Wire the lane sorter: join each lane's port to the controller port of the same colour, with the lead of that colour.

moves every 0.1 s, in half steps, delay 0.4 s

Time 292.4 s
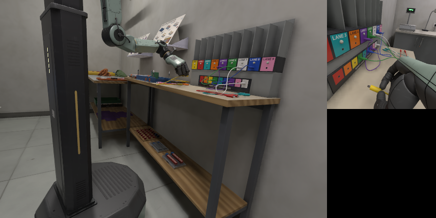C513 R540500517546586520549495413000t523542629i525566631m509552578r487550570e436456469

R563516475494500494500i501494497r500501500
R543528488495500496500t501507496
R526534499497500495500t501508496i501493497
R513524501498500497500i501493496
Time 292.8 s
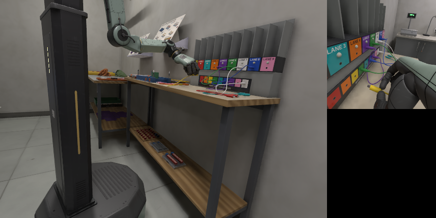C513 R557500509549586517549489413000t523542629i525566631m508554576r487551568e443455473

Rt501509496i501492496
Rt501508497i501493497
Rt502505497i501496498m500500499r500500499
R501500502t502504498m499500500r500499500
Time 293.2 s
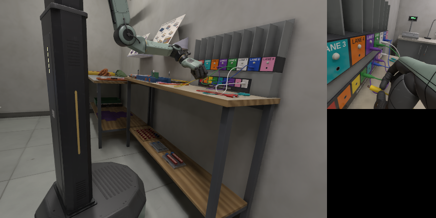C513 R566506506551585514548485414000t522542629i525566631m508554576r487552568e448454475

R512502507498496501500m500500501r500499501
R523502509498494501500
R527500511499496503500
R523498513
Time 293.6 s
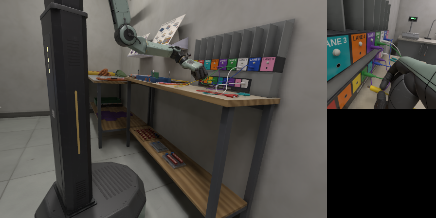C513 R566506506551585514548485414000t523542629i525566631m508554576r487552567e448454475

R521498513
R517500510
R513498508
R512498507
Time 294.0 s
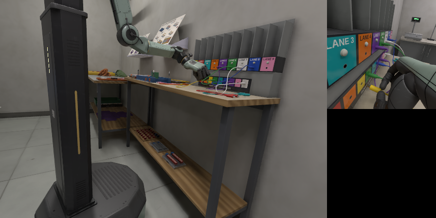C513 R571507508549586515551485415000t523542629i525566631m508554577r487551568e453452478

R509498506t501506497
Rt502507497i501495498
Rr500501499
Rt503508496i501494497m500500499
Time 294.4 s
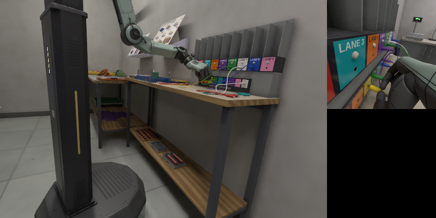C513 R574506510549586515551485415000t523542629i525566631m508554577r487551568e456451480

R505498504t503511495i501491496
R508498504t504517491i503485491m500499501r500499501
R511498505t505521488i504482488m500500501
R514498510r499500500
R519496514i504481488m500500499r500501499
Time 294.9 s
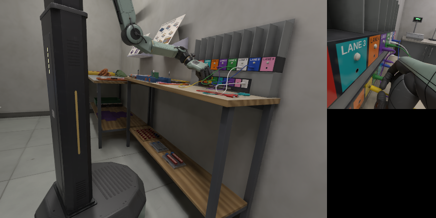C513 R574506510549586515551485415000t522542629i525566631m508554576r487552568e456451480

R521494517t506521488
R522496519
Rt505520489
R516494513
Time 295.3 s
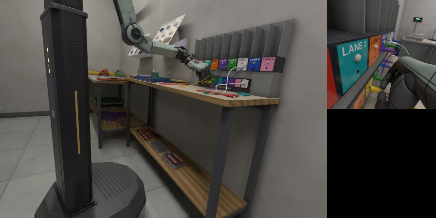C513 R575506510549586514551485415000t521543628i525566631m508554577r486551568e457451481

hold
hold
R503490505t504515493i503484491
R489484498t502505498i501494497
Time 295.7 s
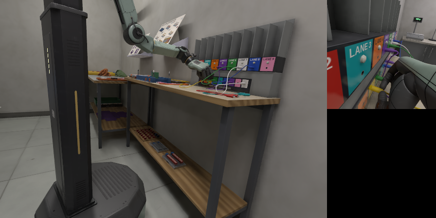C513 R576506511549586514551485415000t520543628i525566631m509554576r487552568e459450482

R470470491500498500500t500500499i500500499
R451458492500496500500t499499499i499501499
R436468505503484501500t500496501i499505501m500500502r500499502
R433488519505472504500t501493501i499508500m500499507r500498506
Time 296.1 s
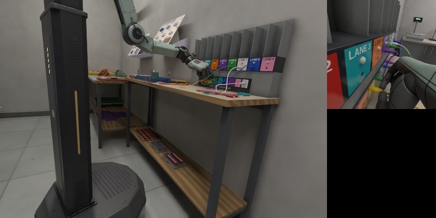C513 R576505511549586515551485415000t520543629i525567632m509554576r487552568e457451481

R432500529504466507500t502491500i499510499r500499506
R433504536506466508500t502494500m499500507r500499507
R433504536506466508500m499500507r500499506
R430502535506466506500t501501501i500501500r500498505
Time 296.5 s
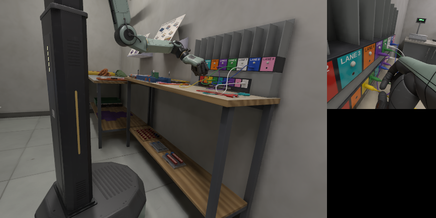C513 R563499513546586522561488422002t520541628i524570631m509553579r487551570e445454473

R430502535507466507500
R434506535507466507500
R449522527506472506500m500500501
R461540521503480505500
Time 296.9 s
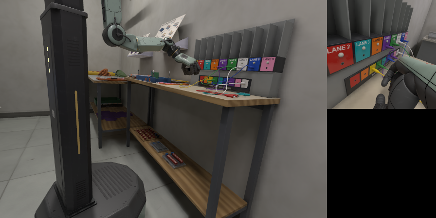C513 R547499521534587536580494440011t522535628i523577630m508552588r487549578e432456465

R477550513502488503500
R492548503
R499530498
hold
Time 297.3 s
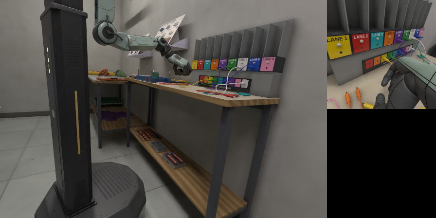C513 R535504528521587545591499458010t522536629i524577630m508552589r487548579e425456460

R500500500
hold
R501502502
R507508514
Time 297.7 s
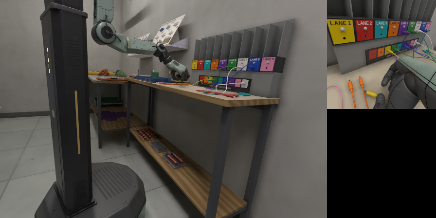C513 R534511529520587546591500460010t522536629i524577630m508552589r487548579e425456459

R511516527500502500500
R511524524
R506532513
R502530506
R498524501
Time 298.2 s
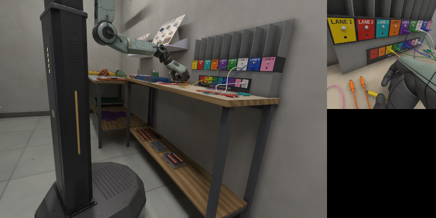C513 R535512532521587545591500459010t522536629i524577630m508552589r487548579e427456461

R499514498
hold
hold
Rt499499500
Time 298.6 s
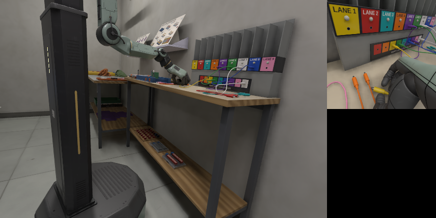C513 R536519534521587546591500459009t522536629i524577630m508552589r487548579e429456463

hold
Rt499500500i500498500
R499504498t499504501i500495501
R499502496
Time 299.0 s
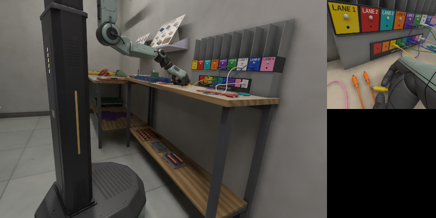C513 R536519534521586546591500459010t523536628i524577630m508552589r487548579e429456463

R499502496i500495500
Ri501494500
Rt499502500i501494500
Ri501495500
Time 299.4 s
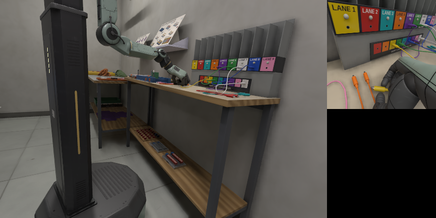C513 R536519533521587546591500459005t523538629i524574631m508552589r487548579e429456463

Rt499499499i500499499
Rt499502499i500497498m500500499
Rt500505497i501494496m500500496r500500497
Rt500507497i501493496r500500496
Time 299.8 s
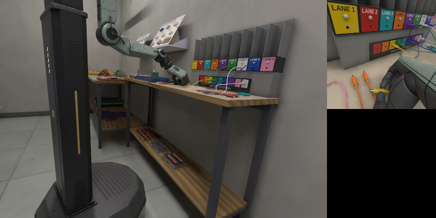C513 R536519533521587546591500459001t523540629i525568631m508552589r487548579e429456463

Rt500507497m500500496
R500498500t500506498i501496499m500500496r500500497
R500484500t499503499i500498500m500500496r500500497
R500466500500504500500t500503499m500500496r500500497
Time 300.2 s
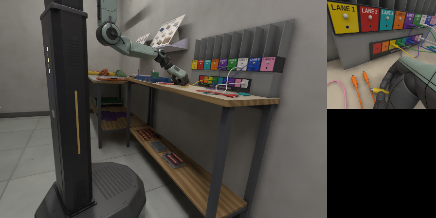C513 R536519533521587545591500459000t523540628i525566629m508552586r487548577e429456463

R497446499500516500500m500500496r500501497
R496430501502526499500t501504499i501496499r500501497
R497420502502530499500t501505498i501495498m500501497
R499420503500532500500t500506498r500501498
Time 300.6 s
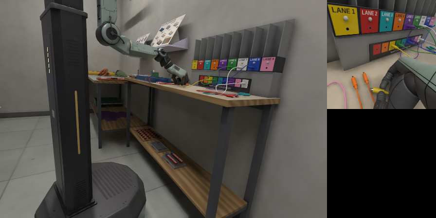C513 R536515533521587545590500457000t522541628i525566630m508552581r487548573e429456462

R499422503500530500500t500507497i501494497m500501498r500501498
R501430504500528500500r500501498
R507446514500528500500t501508496i501493496r500502499
R516462528500526500500
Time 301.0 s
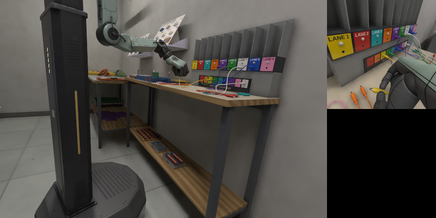C513 R535499533531586540579500438000t523541629i525566631m508553577r487550570e431456464

R525482544500526500500t501509496i502492496r500501499
R531494554500526500500t500508497i501493497
R529498550500522500500t500507497i501494497
R523498538500518500500t501506497
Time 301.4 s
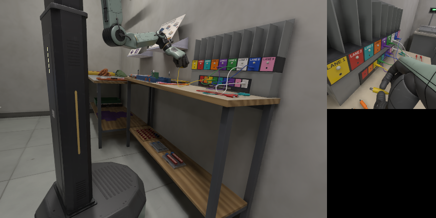C513 R537486535539586533564500423000t523541628i525566631m508554576r487552568e438455473

R512498521500510500500t501507497
Rt501506497i501494497
Rt500504498i501496498
Rm500500501r500500501
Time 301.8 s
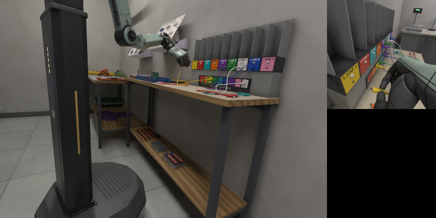C513 R543486545545586525550500413000t522541629i525566631m508554576r487552567e448451488

hold
Rr500499502
hold
hold
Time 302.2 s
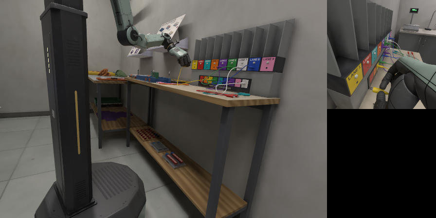C513 R544485546545586525549500413000t523541629i525566631m508554576r487552567e449451489

R509502503498506504500
R520502508494510509500
R524500510495512511500t501505498
R524500510495512511500
R525498512m500500501
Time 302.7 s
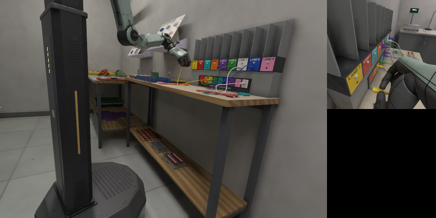C513 R544486546545586525548500412000t523541629i525566631m508554577r487551569e450450490

R523498513
R518500509
R511500505
R508498504
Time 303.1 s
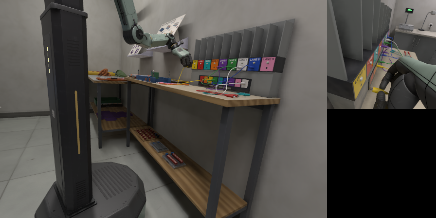C513 R549486548540590517540499409000t523541629i525566631m508554577r487551569e458446498

R508498504
R505498504
hold
Rt501506497i501495497m500500499r500500499
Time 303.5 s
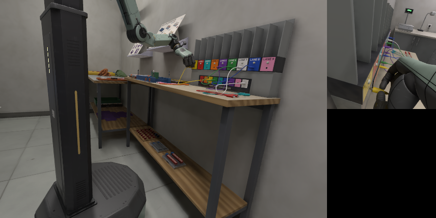C513 R553486550540590517540500409000t523541629i525566631m508554578r487551569e460444500

Rt501507497i501494497r500501499
Ri501493497m500500498
Rt502511495i502490495m501500500
R501498502t503518490i504483489m500500501r500499501
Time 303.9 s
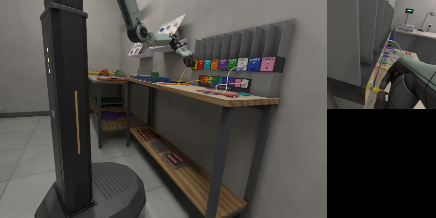C513 R554486550540590517540500409000t523541629i525566631m508554578r487551569e460444501

R502498503t504526484i505477483
Rm500500499r499500500
R504500502t504526484i506476483r500501499
R509498503
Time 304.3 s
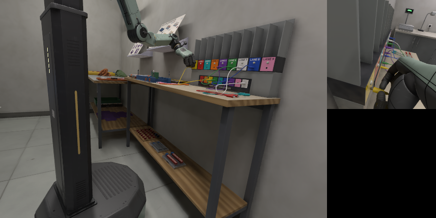C513 R554486550540590517540500409000t523542629i526566631m508554577r487552568e460444501

R514498507
R517498510
R518496512
R518494512
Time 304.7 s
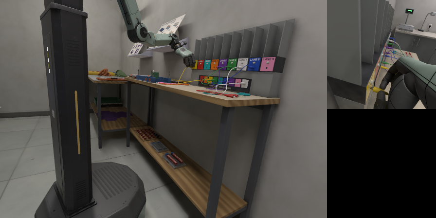C513 R554486551540590517541499409000t523542629i525566632m508554576r486552568e461443501

R519496514t505525485i506475481
R518496512
hold
hold
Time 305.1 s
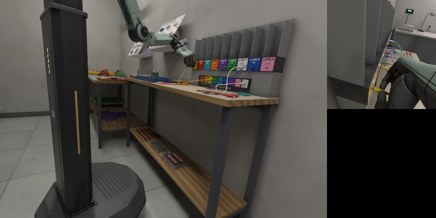C513 R555485552540590517540499409000t521543628i525566632m508554576r487552568e462442503

hold
hold
hold
hold
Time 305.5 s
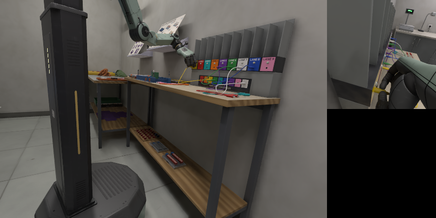C513 R556485552540590517540499408000t519543628i524566632m508554576r487552568e463442503

R496492501500504500500t505519489i504480486
R482484495501508497500t502507497i502492496
R464470490501518497500t499500500i499500500
R446458488501526494500t499499499i500501499
